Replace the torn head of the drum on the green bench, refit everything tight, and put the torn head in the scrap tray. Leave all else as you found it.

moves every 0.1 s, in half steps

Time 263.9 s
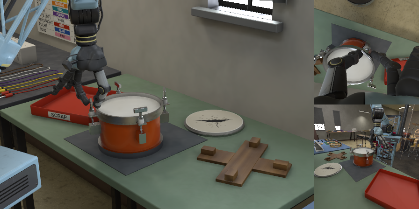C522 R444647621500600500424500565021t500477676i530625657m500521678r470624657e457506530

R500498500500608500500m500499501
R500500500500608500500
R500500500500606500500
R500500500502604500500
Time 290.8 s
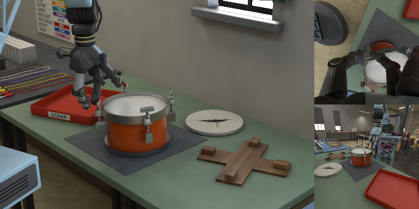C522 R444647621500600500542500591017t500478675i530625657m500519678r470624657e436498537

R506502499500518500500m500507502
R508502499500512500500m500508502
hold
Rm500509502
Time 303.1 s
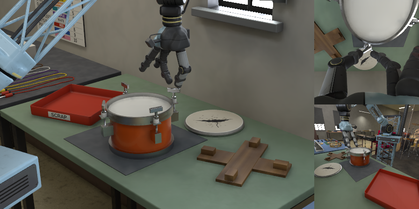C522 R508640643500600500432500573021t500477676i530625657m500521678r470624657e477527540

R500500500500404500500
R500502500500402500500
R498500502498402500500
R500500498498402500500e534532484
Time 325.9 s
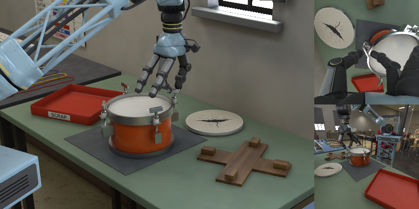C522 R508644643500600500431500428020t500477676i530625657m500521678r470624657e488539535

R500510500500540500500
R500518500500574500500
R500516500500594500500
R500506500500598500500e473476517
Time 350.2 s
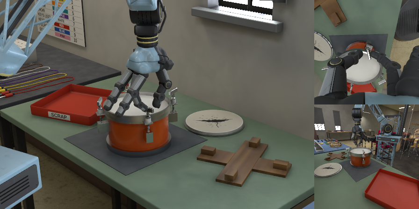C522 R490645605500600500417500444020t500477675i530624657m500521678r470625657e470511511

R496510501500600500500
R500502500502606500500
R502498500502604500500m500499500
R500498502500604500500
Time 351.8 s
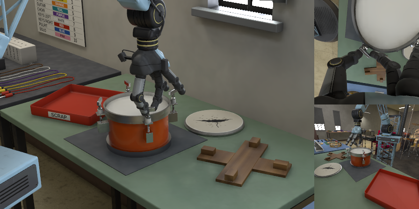C522 R490647605500600500558500581020t500477676i530624657m500520678r470625657e442499534

R498500502500598500500m500501500
R498490500500540498500t500501500
R500478502500466498500
R500470500500414500500e514492465
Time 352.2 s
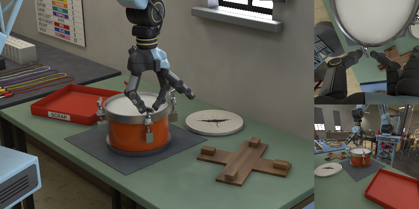C522 R489646605500600500588500547021t500476676i530624657m500520678r470625657e438498536

R502468500500400500500e519494462
R502474498500400500500
R500484500500400500500
R498496500498400500500
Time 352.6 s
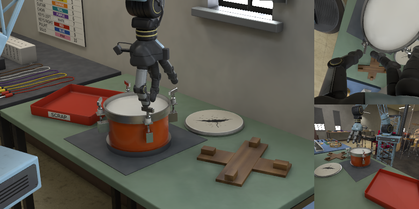C522 R489640605501600501531499595020t500477676i530624657m500521678r470625657e441497529

R500502500498398500500
R500502500498398500500
R500498498500398500500
R500500500500398500500e534510473
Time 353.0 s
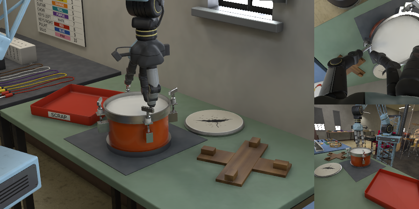C522 R489640605500600500470500595020t500477676i530624657m500521678r470625657e446499525

R500500500500398500500
R502502500500398500500
R500500500500398500500
R500500500498398500500
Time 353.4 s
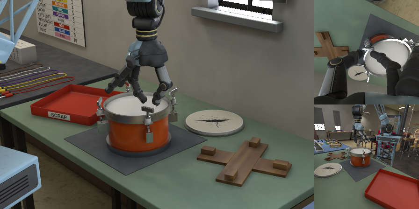C522 R489640605500600500410500544020t500477676i530624657m500521678r470625657e453501520

R500500500498398500500
R500500500500400500500e543520470
R500504500500398500500
R502516500500394500500
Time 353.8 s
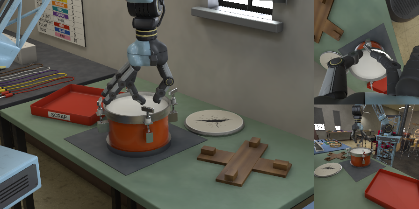C522 R489640605500600500401500484020t500477676i530624657m500521678r470625657e461505514

R500532500500404500500
R500536500500472500500
R500530500500548500500
R498514502500594500500
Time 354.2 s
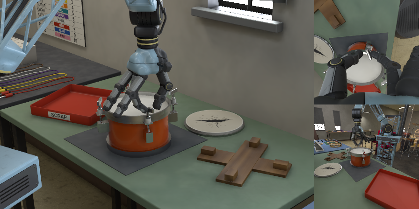C522 R490645605500600500416500446020t500477676i530624657m500521678r470625657e467509514

R498506500500604500500
R502500500500604500500
R500500502500604500500m500498500
R500498502502604500500
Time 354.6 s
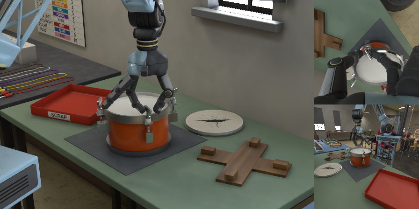C522 R489647605500600500401500514021t500477676i530624657m500522678r470625657e459504521

R500498500500604500500
R502500500500602500500
R500500500500602500500m500497499e470490524
R500500500500604500500
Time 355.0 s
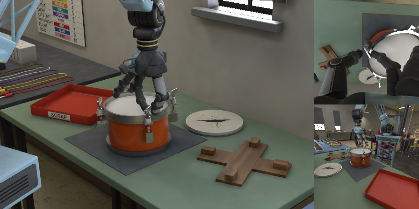C522 R489647605500600500434500576021t500477676i530624657m500522679r470625657e452502526

R500498498500604500500
R500500500500604500500
R500500500500602500500
R500500500500602500500
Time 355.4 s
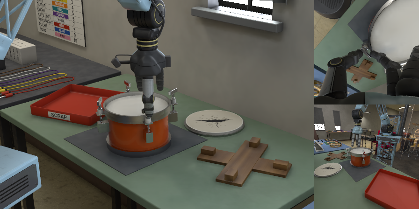C522 R489647605500600500510500599020t500477676i530624657m500520678r470625657e445500531

R500500500500604500500
R500500500500604500500
R500500500500604500500
R498500500500602500500m500501500
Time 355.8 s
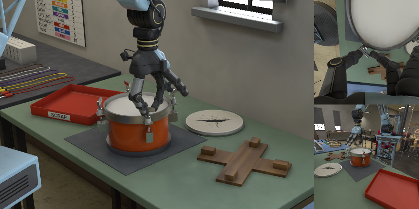C522 R490647605500600500573500568019t500477676i530624657m500519678r470625657e439499536

R498494502500568498500
R498484502500494498500e498494488
R500474502500432500500t500501500e511494470
R502468500500404500500e515494463
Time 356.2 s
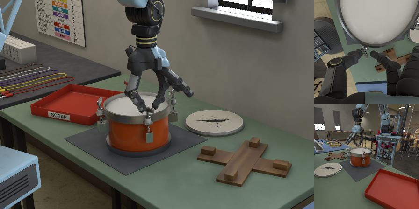C522 R489644605500600500579500561020t500477676i530624657m500520678r470625657e438498535

R500470498500400500500
R500478500500400500500
R502492498498402500500
R502500500498402500500
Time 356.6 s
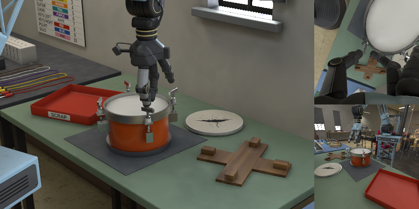C522 R489640605500600500530500595020t500477676i530624657m500521678r470625657e441497529

R500502500500400500500
R500500500500414500500
R500500498500450500500
hold
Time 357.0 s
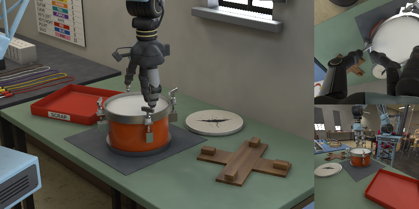C522 R489640605500600500468500595020t500477676i530624657m500521678r470625657e445498526

R498500500500498500500
hold
R500500500500498500500
R500498500500470500500
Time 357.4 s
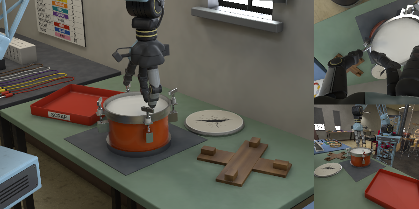C522 R489640605500600500465500593020t500477676i530624657m500521678r470625657e445498526

R500498500500430500500
R502500500498404500500
R500502500498398500500
R500502500500398500500e540514472
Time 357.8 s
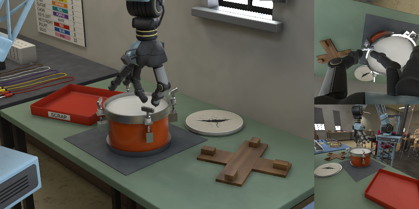C522 R489640605500600500420500560020t500477676i530624657m500521678r470625657e449500523

R500500500500398500500
R502500498500398500500
R500500500500398500500
R500502500500398500500
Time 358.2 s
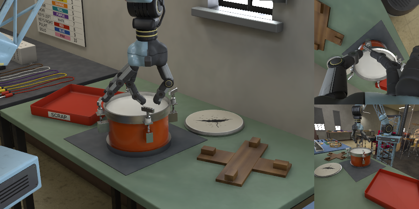C522 R489640605500600500400500492020t500477676i530624657m500521678r470625657e457502517

R500516500498396500500
R500532500498404500500
R500538500500470500500
R500530500502546500500
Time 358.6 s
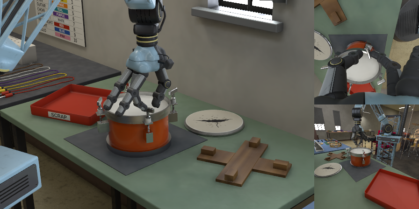C522 R489644605500600500421500439020t500477676i530624657m500521678r470625657e465508514

R498514502502594500500
R498504502500604500500
R502500500500606500500m500499500
R500500500500604500500
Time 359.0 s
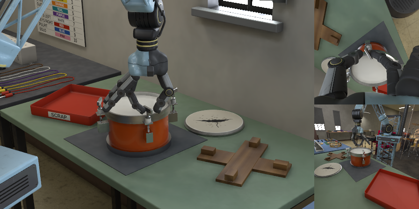C522 R489647605500600500400500504021t500477676i530624657m500522678r470625657e458504521

R500500502500604500500m500498500e468488524
R500500502500604500500
R502500500500604500500m500497500
R500498500500604500500
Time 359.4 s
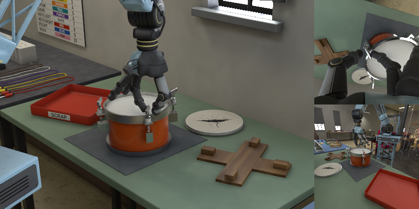C522 R489647605500600500428500570021t500477676i530624657m500522679r470625657e452502526

R500498500500602500500m500497499
R500500500502602500500
R500500500500604500500
R500500498500604500500
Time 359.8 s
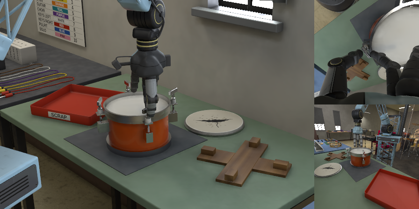C522 R489647605500600500492500600019t500477676i530624657m500520678r470625657e445500531

R500500500500602500500
R500500498500602500500
R500500500500604500500
R500500500500604500500m500499500
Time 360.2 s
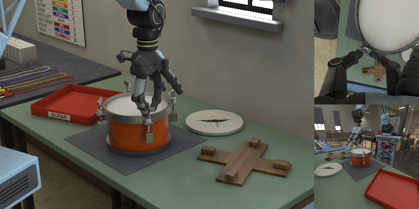C522 R489647605500600500560500580019t500477676i530624657m500519678r470625657e439499536

R498500502500604500500m500501500
R498494502500568500500
R498484502500494498500
R500472500500430498500e511490470
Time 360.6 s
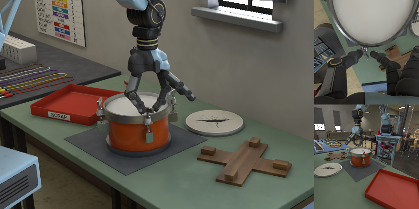C522 R489646605500600500588500548020t500476676i530624657m500520678r470625657e435498539

R502468500500404500500
R502470500500402500500
R500480500500402500500
R498490498500402500500
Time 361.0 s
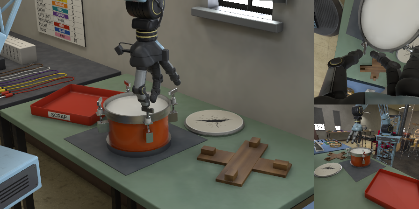C522 R489640606501600500538499592020t500477676i530624657m500520678r470625657e438497532

R500498498498400500500
R502502500498400500500
R500502500498398500500
R500500500500398500500
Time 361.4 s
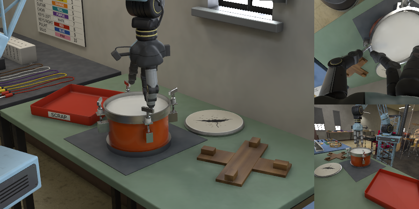C522 R489640605500600500478500598020t500477676i530624657m500520678r470625657e443498528

R500500500500398500500
R500500500500400500500
R500500500500398500500
R502500500498398500500e538514473
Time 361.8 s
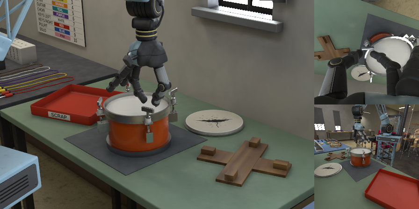C522 R489640605500600500415500552020t500477676i530624657m500520678r470625657e448499524

R500500498498398500500
R500500500500400500500
R500500500500398500500
R500510500500396500500
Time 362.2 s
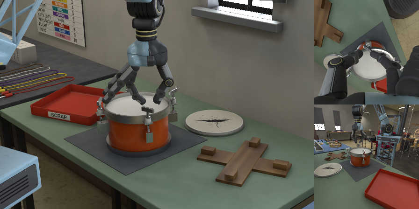C522 R489640605500600500400500493020t500477676i530624657m500520678r470625657e456502518

R500526500498392500500
R500536500
R500534500500512500500
R498522500502576500500
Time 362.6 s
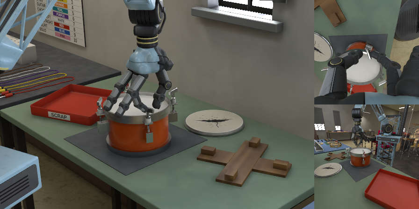C522 R490645605500600500419500441020t500477676i530624657m500520678r470625657e463506517

R498510500502602500500
R500502502502604500500
R502500502500604500500m500499500
R500500502500604500500
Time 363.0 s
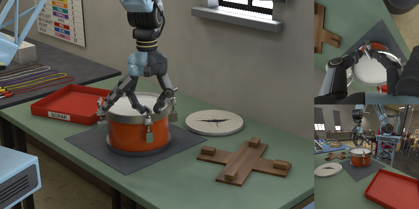C522 R489647605500600500401500514021t500477676i530624657m500522678r470625657e456503523

R502498500500604500500
R500498500500604500500m500498500
R502498500500604500500
R500500500500604500500m500497500
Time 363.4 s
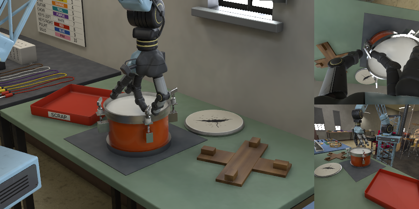C522 R489647605500600500435500576021t500477676i530624657m500522679r470625657e449501529

R500500500500604500500m500497499
R500500500500604500500
R500500500500604500500
R500500500500604500500
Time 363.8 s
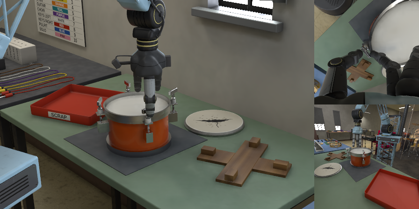C522 R489647605500600500502500600020t500477676i530624657m500520678r470625657e442500534

R500500500500604500500e477496518
R500500500500604500500
R500500498500604500500
R498500500500604498500m500501500
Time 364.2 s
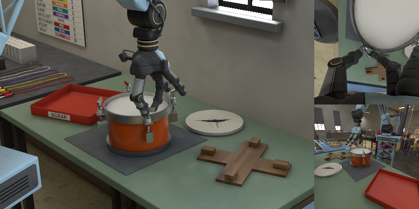C522 R490647605499600500568500573019t500477676i530624657m500520678r470625657e438499538

R498500502500604498500
R498500502502604500500
R500500502502604500500
R500500502500604500500
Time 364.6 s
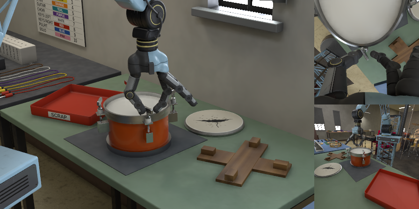C522 R489647605500600500600500509021t500477676i530624657m500521678r470625657e432499543

R500500502500602500500
R500500502500602500500
R500500500500604500500
R500500500500604500500
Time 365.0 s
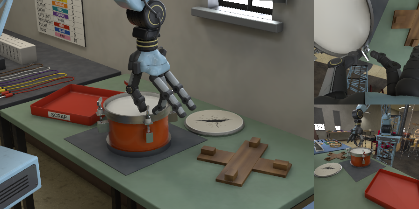C522 R489647605500600500586500449021t500476676i530624657m500521678r470625657e427499548

R500500502500604500500
R502500500500594500500t500502499
R504500501500560500500
hold
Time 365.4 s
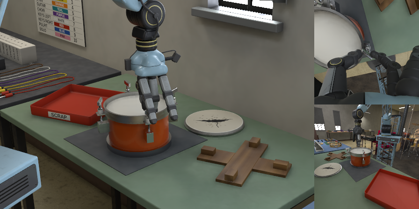C522 R489647605500600500533500405021t500476676i530624657m500521678r470625657e422500552

R504500499500504498500
R504500499
Rt500503499
Rm500499500
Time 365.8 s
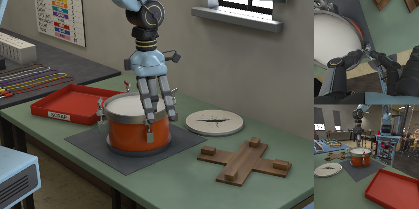C522 R489647605500600500530500405022t500476676i530624657m500521678r470625657e421500552

R504500499500510500500
R504500499500530500500
R504500499500532500500
R504500499500518500500
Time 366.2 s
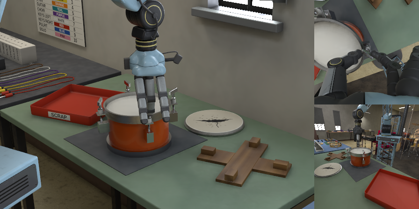C522 R489647606500600500515500401023t500476676i530624657m500522679r470625657e420500554

R504500499500506500500t500504499
Rm500497500
Rt500505499m500496499
R504500497500502500500t500506499
R504500497500506500500
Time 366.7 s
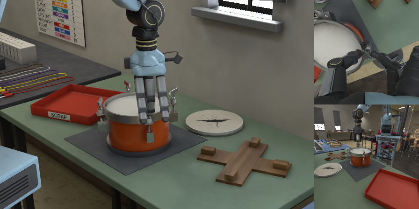C522 R489647606500600500514500401024t500475676i530624657m500523679r470625657e420500554

R504502497500510500500t500507498m500495498
hold
Rm500494498
Rt500508497m500493498
R501500496498502500500
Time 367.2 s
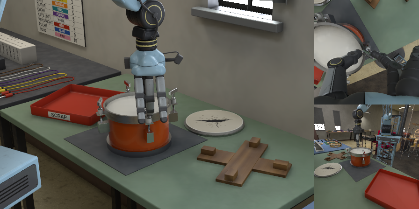C522 R489647606500600500510500400025t500475677i530624657m500523679r470625657e420500554

Rt500509497m500492498
hold
Rt500506498m500493498r500499501
R501502496500506500500t500508497i500497503m500489496r500494505e507498495
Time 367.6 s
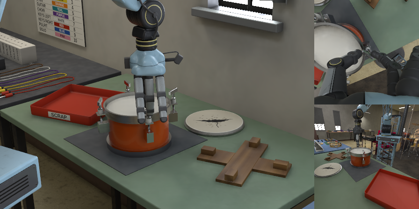C522 R489647606500600500509500400025t500475676i530624657m500523679r470625657e419501554

R501502496500510500500t500510497i500493506m500486495r500493506e505500495
R501500496500512502500i500493506r500492506e502500500
Rt500513496i500492506m500484494r500492506
Rt500514495i500492506m500482493r500492506
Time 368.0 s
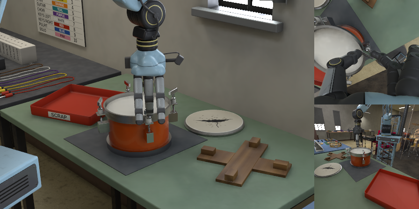C522 R489647606500600500504500400025t500474677i530616664m500523678r470615665e420500554

Ri500492506r500492505
Ri500492505r500492505
Ri500492505m500481493r500492505
R499500496500508500500t500515495i500494504r500492505
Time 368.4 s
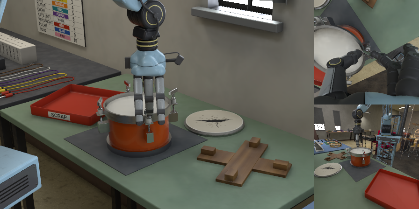C522 R489647606500600500504500400025t500474676i530606671m500522678r470605671e420500554

R500500498500512500500i500493504m500480493r500492505
Rr500492504
Ri500497501
Ri500497501r500496502
hold
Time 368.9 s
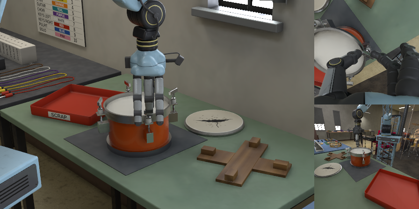C522 R490647606500600500500500400025t500474676i530600674m500523678r470597676e420501554

Rt500514495i500496502m500481493r500498501
R499492496500482500500i500496502
R499478496500448500500
R498470500500428500500
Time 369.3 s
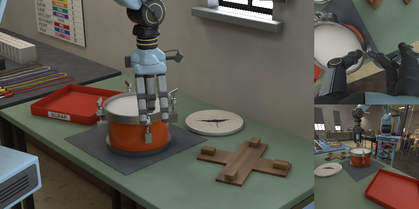C522 R490646606500600500514500401015t500476676i530596676m500515676r470595676e420500553

R494470509498430500500t500511496i500498500m500492497
R490476520498426500500t500505499m500499500
R486478535500410500500t500492503i500523486m500514505r500523486
R487480539500394500500
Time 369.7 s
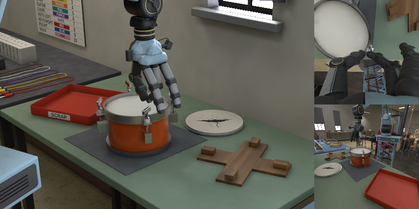C522 R487640610500600500571500429008t500482674i530605671m500513676r470605671e422498548

R488488535500412500500i500521487r500519488
R493498520500454500500i500513490r500513490
R499500504i500509493r500509493
hold
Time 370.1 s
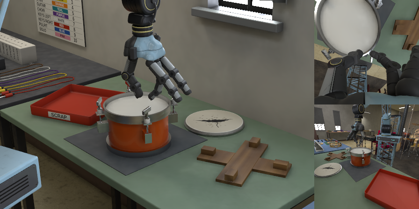C522 R486639614501600500589499454020t500477675i530622659m500520678r470621660e424498548

Rr500503497
R500500500500498500500
R499500506500486500500
R496500513498470500500
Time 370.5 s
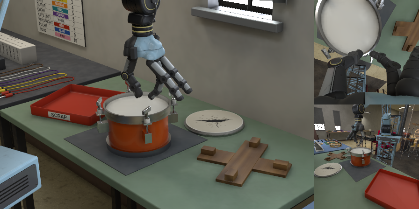C522 R486639615501600500591500459020t500477676i530625657m500521678r470624657e424498548

R491500526498444500500
R486500535500420502500
R485500541500404502500
R486500545500396500500
